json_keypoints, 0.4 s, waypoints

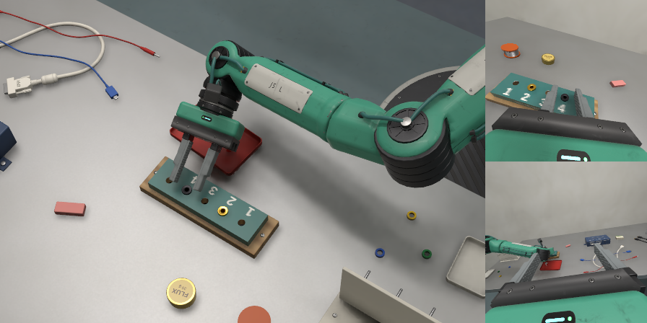R 536 -211 314, 75 66 -7, 67 -75 2, 110. L 756 236 60, 59 68 -44, 76 -65 1, 34. Camera 787 958 1223, -9 -53 -84, -96 26 -6
{"right": {"points": [446.2, -290.2, 322.8, 492.4, -162.2, 313.0, 578.9, -259.2, 315.5]}, "left": {"points": [685.2, 155.0, 112.3, 776.4, 218.9, 60.0, 735.5, 254.1, 59.6]}}

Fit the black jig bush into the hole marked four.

{"right": {"points": [446.0, -290.3, 322.8, 492.3, -162.3, 313.0, 578.7, -259.4, 315.7]}, "left": {"points": [666.6, 132.6, 159.0, 757.7, 196.5, 106.6, 716.7, 231.6, 106.1]}}
